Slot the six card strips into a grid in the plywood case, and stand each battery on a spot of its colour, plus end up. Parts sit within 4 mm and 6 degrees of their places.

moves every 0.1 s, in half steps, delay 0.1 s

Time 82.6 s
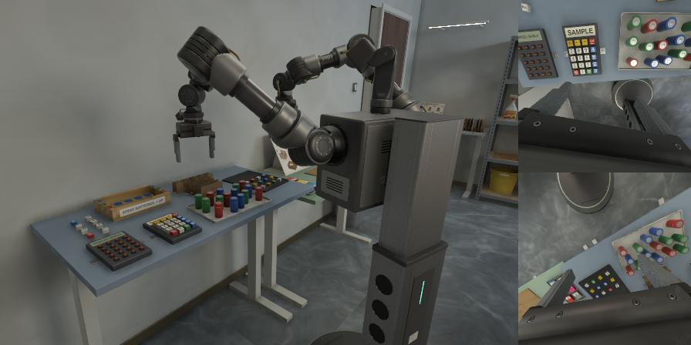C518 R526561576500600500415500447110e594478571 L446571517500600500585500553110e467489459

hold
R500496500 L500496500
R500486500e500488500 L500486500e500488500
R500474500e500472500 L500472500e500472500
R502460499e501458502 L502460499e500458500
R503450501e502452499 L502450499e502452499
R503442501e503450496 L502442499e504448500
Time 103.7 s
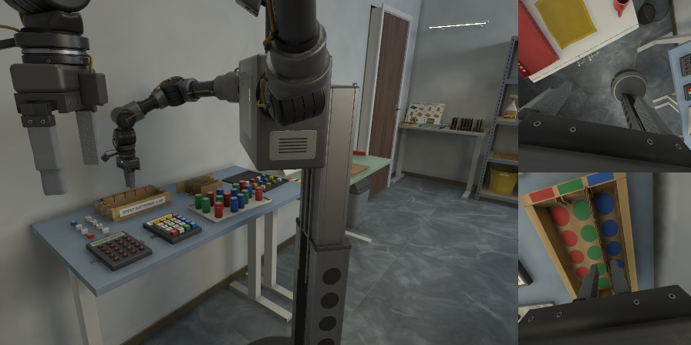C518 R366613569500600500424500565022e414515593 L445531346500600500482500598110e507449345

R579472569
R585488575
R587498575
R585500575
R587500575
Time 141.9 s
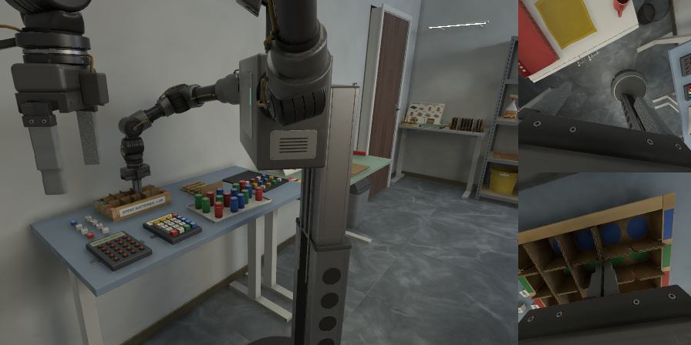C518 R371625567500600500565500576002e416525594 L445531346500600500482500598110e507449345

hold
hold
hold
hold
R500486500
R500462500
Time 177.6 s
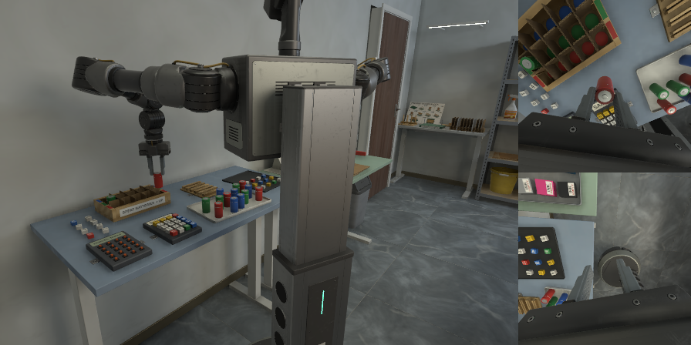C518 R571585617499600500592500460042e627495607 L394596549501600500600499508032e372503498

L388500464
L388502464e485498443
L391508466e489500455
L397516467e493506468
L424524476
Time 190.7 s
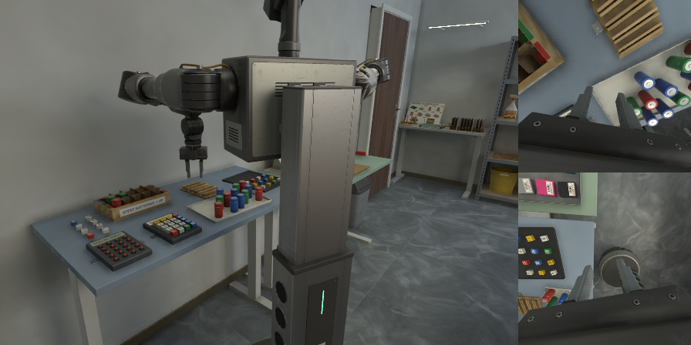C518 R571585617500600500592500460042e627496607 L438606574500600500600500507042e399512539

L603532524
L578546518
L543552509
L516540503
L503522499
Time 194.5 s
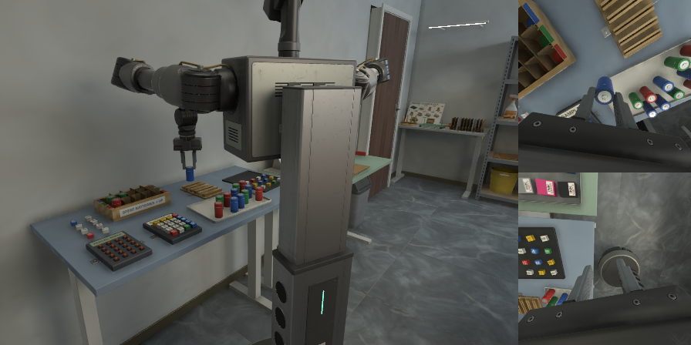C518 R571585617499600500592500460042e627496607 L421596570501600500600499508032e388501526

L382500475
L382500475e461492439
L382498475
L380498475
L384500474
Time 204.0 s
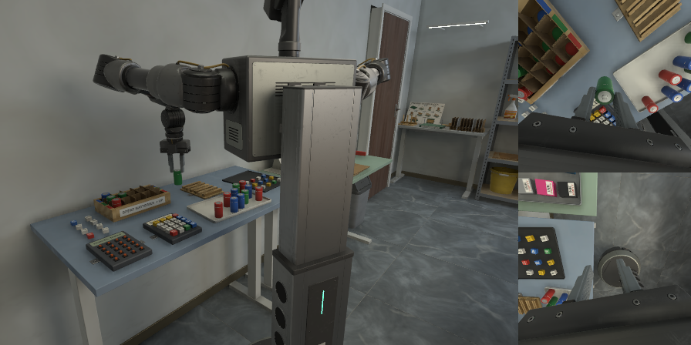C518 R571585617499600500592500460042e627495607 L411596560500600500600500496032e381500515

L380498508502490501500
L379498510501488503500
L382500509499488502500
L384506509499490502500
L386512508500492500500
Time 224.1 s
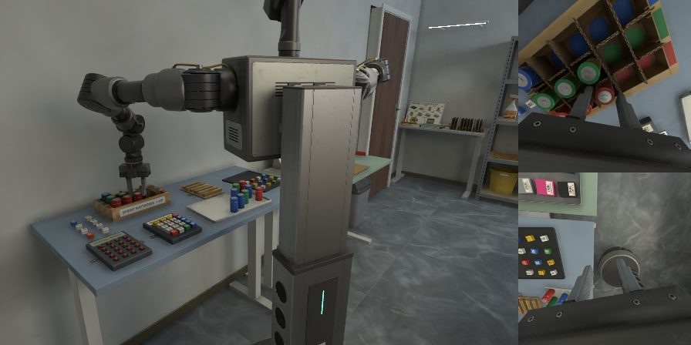C518 R571585617500600500592500460042e627495607 L376619555500600500600500507042e375514505

L521440507
L542438513
L571452527e516468530
L593468538
L606486542
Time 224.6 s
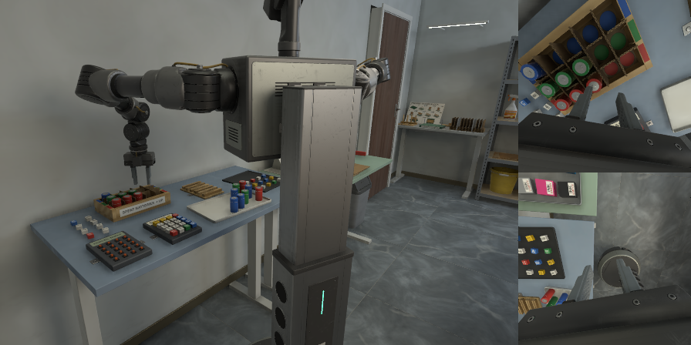C518 R571585617500600500592500460042e627495607 L385607559500600501600500507042e376507508

L610494543
L609500541
L609500541e550502573
L609500541
L611500541
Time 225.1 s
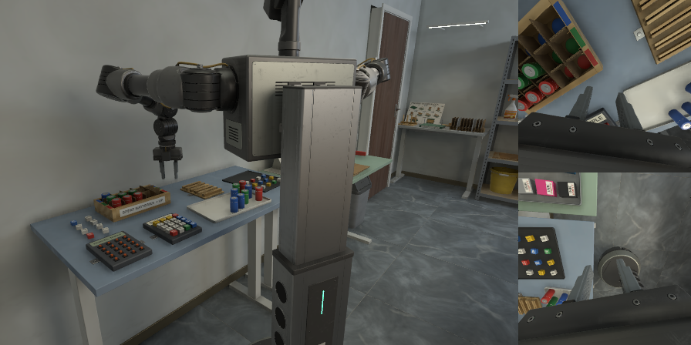C518 R571585617500600500592500460042e627495607 L412606570500600500600500507042e387508525

L609500541
L610500543
L608500543e574504570
L609500541
L607498540
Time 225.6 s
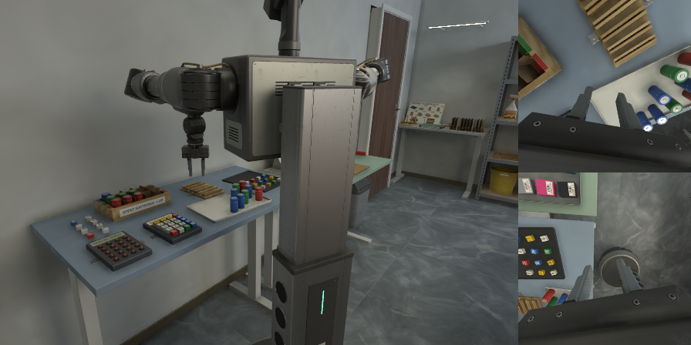C518 R571585617500600500592500460042e627495607 L438606581500600500600500507042e404510542

L609500541
L608504543
L607512540e597516552
L597528537500500500500e597522543
L583542530
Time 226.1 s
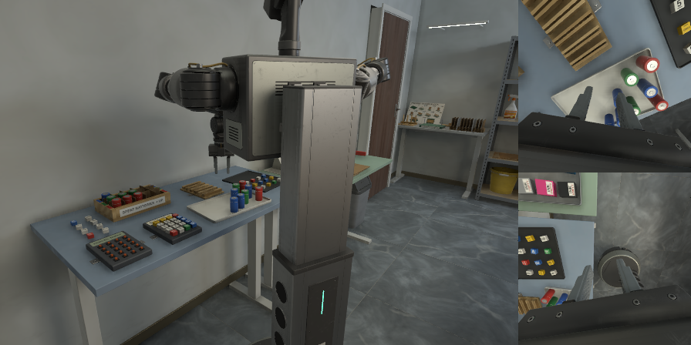C518 R571585617499600500592500460042e627496607 L465607591500600500600500507042e426514555

L552548521
L525546508
L503530503
hold
hold
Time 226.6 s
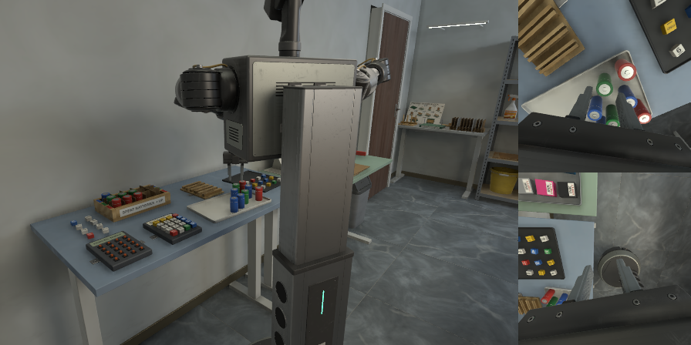C518 R571585617499600500592500460042e627495607 L474617595500600500600500508042e435520558

hold
hold
L500512500
L500526500
L501532498
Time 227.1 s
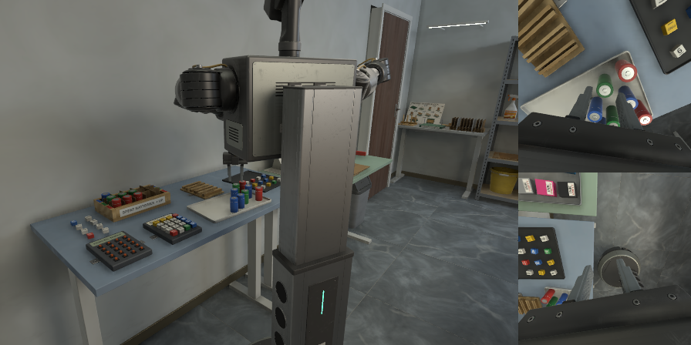C518 R571585617499600500592500460042e627495607 L474618595500600500600500507042e435522558

L501528498
L500518500
L500508500
hold
hold
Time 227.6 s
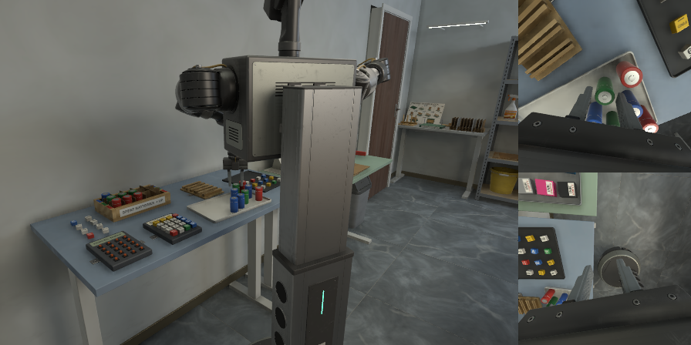C518 R571585617499600500592500460042e627495607 L474623595500600500600500507042e436525558

L500498500500500500478
hold
hold
L501500498
L501488498
L501466498
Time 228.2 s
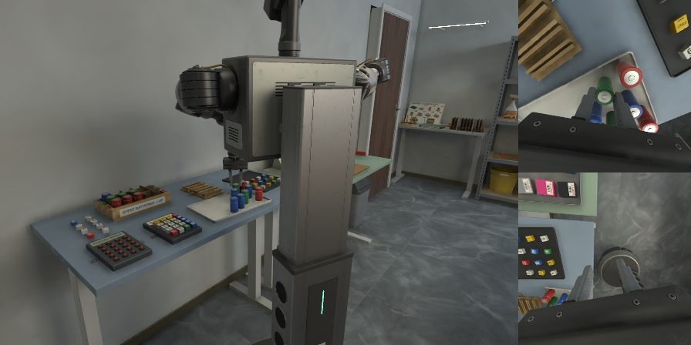C518 R571585617499600500592500460042e627495607 L474623595500600500600500507032e436525558

L497436501e487450502
L496408499
L480400496
L457406489
L426428483
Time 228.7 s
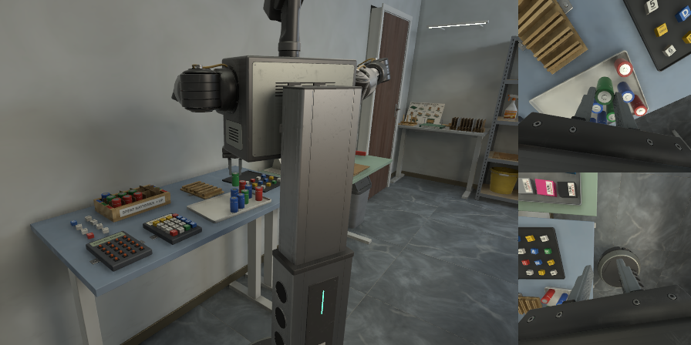C518 R571585617499600500592500460042e627495607 L472605595500600500600500507032e429511557

L402452477
L388476475e413470458
L384488476
L384496474
L386500474
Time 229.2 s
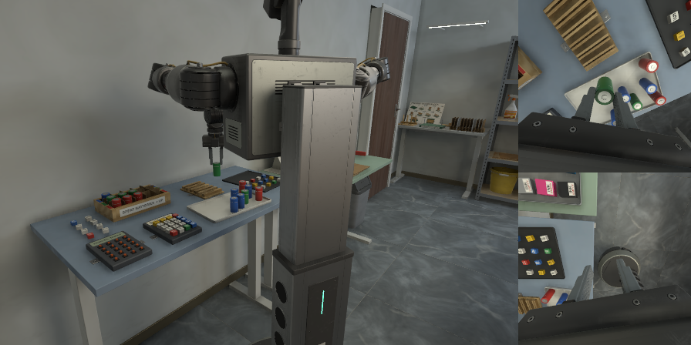C518 R571585617500600500592500460042e627495607 L447596589500600500600500507032e408504546

L386498476
L384500476
L383500473e440490443
L383498473e445486443
L384496474
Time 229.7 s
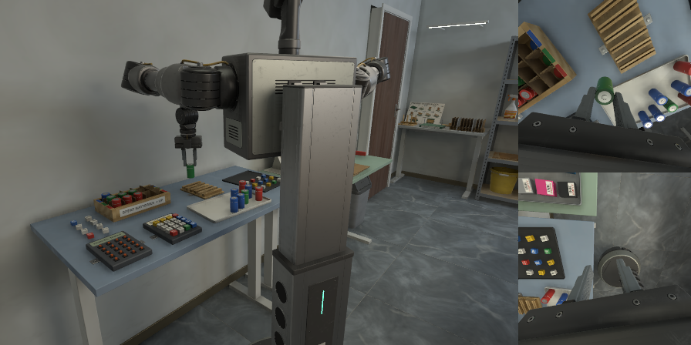C518 R571585617499600500592500460042e627496607 L419596582500600500600500507032e392503531

L386496474
L386502474
L384502476
L388506475
L392512476e480500471
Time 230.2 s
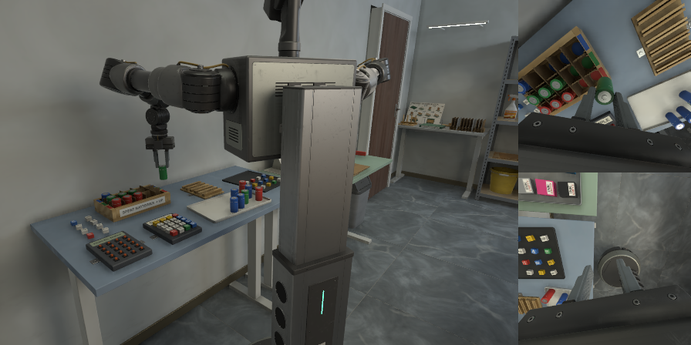C518 R571585617499600500592500460042e627495607 L391596576500600500600500507032e383503519

L412522480
L439528487
L469526492
L487514496
hold
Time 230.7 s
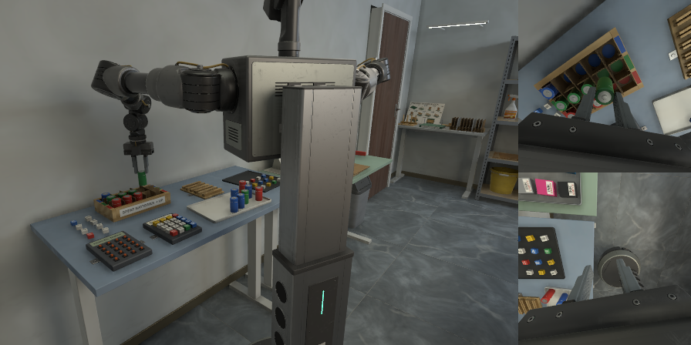C518 R571585617500600500592500460042e627495607 L375602572500600500600500507032e381506517

hold
hold
hold
L502522501
L502546501
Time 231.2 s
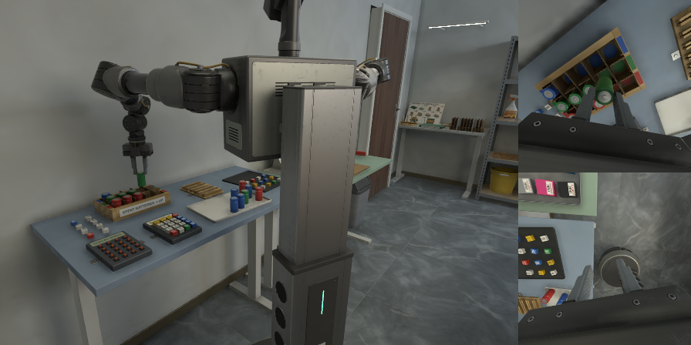C518 R571585617499600500592500460042e627495607 L375602572500600500600500507032e381506517

L502568501
L499574502
L500564500
L500548500
L500522500
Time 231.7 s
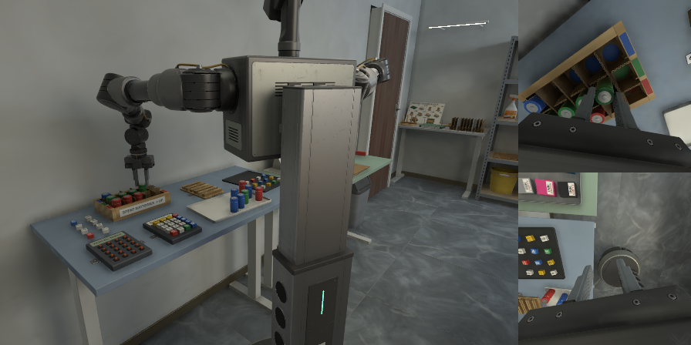C518 R571585617500600500592500460042e627495607 L375618572500600500600500507032e383517520

L501508498
hold
hold
hold
L500502500500500500510
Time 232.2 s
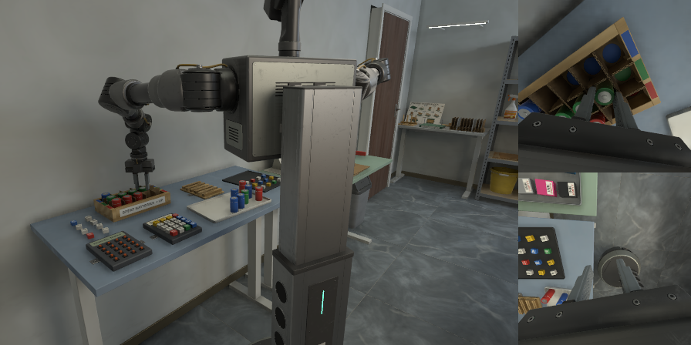C518 R571585617499600500592500460042e627495607 L375620572500600500600500507032e383518520

hold
hold
hold
hold
hold
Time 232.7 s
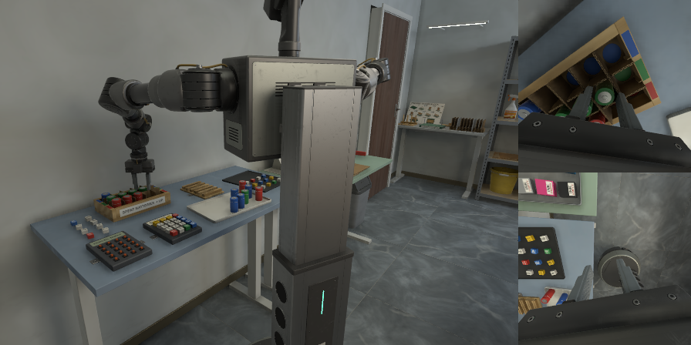C518 R571585617500600500592500460042e627495607 L375620572500600500600500507042e383518520

L501486498
L501462498
L513442498e488456490
L538434491500502500500e486448483
L570444484500506500500
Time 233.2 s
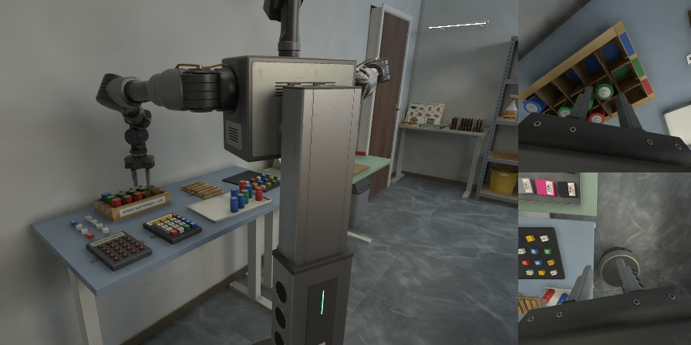C518 R571585617500600500592500460042e627496607 L376612572500600500600500507042e382511518

L596462480500512500500
L615480476498516499500
L621492475498516499500
L623498476500516500500e512496521
L624502474501516498500e520498529
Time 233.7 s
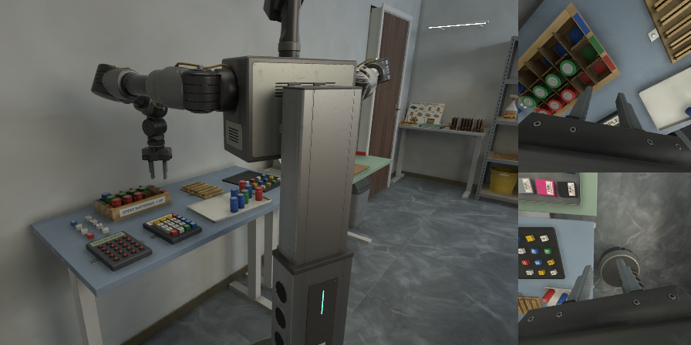C518 R571585617500600500592500460042e627496607 L401605567499600500600501497042e382507518

L622500474499518497500
L622500474498516499500
L622500474500516500500
L622500474500516500500
L621500475499518497500e560506563
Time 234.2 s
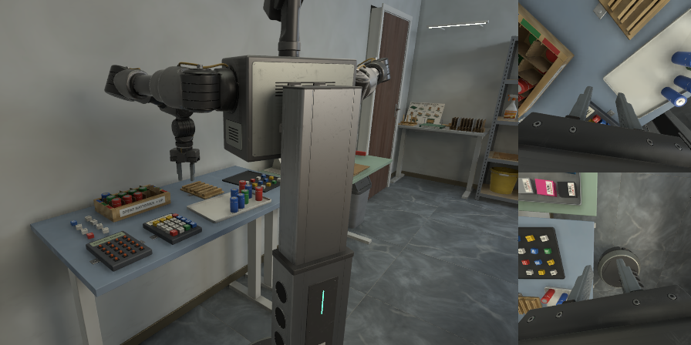C518 R571585617500600500592500460042e627495607 L431606561499600500599501483042e390509530

L623500476499518497500
L622502474498516499500
L622504474500516500500
L617518474500514500500
L606534477500512500500
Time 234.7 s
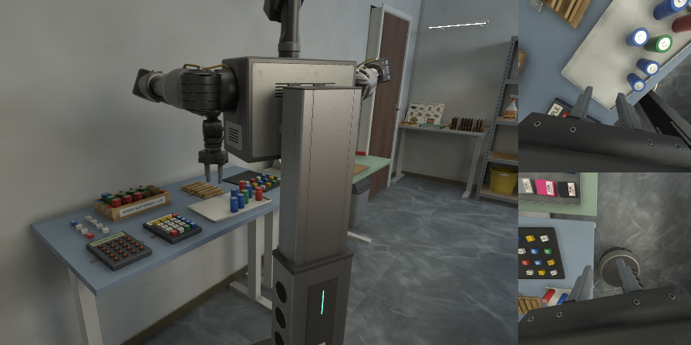C518 R571585617499600500592500460042e627496607 L461606555500600500595500469042e410512547

L581546484
L545550491501504498500e543544518
L516542495e520532504
L501524496e504516499
L500506500500500500500e500506500
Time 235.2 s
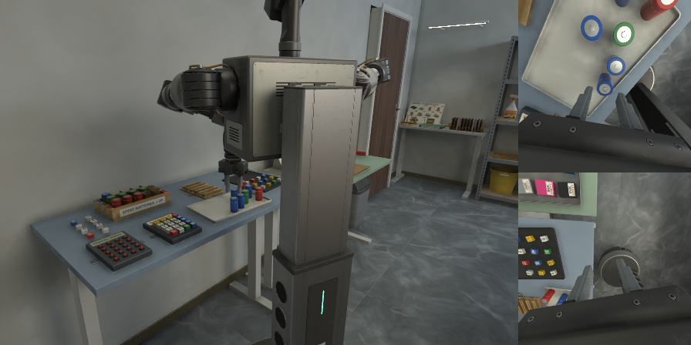C518 R571585617499600500592500460042e627495607 L475617553500600500594500465042e421521552

hold
hold
L500514500
L500526500
L499532497
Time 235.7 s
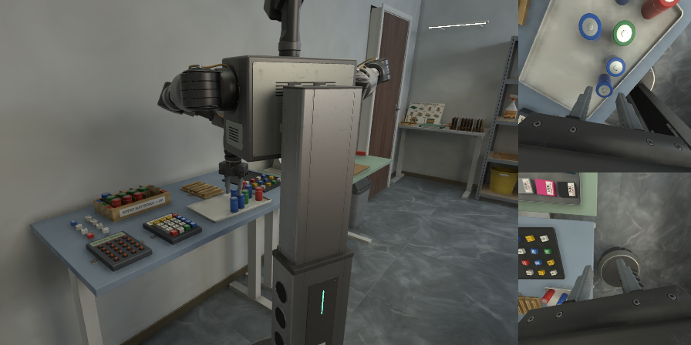C518 R571585617499600500592500460042e627495607 L476618553500600500594500465042e421524552

L498528499
L500518500
L500506500
hold
hold
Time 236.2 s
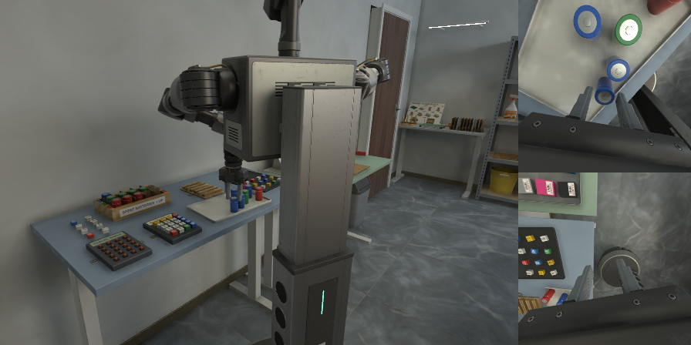C518 R571585617499600500592500460042e627495607 L475623553500600500594500465042e421527552

L500500500500500500478
hold
hold
hold
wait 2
L500488500
